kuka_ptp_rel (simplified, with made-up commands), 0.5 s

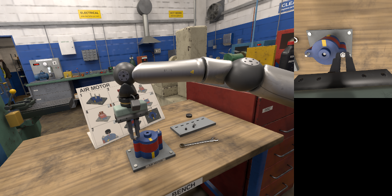R joints 53 67 72 49 119 -93 -114, 632 -341 106, 0 0 -100, 96 28 0, 12. Torso joints 464. Base. Camera 623 102 377, -11 -95 -29, -98 15 -11

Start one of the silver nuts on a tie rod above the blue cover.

PTP_REL {A1 -0.25, A2 -3.26, A3 -6.83, A4 2.05, A5 6.39, A6 3.08, A7 63.25}
GRIP(0.2)
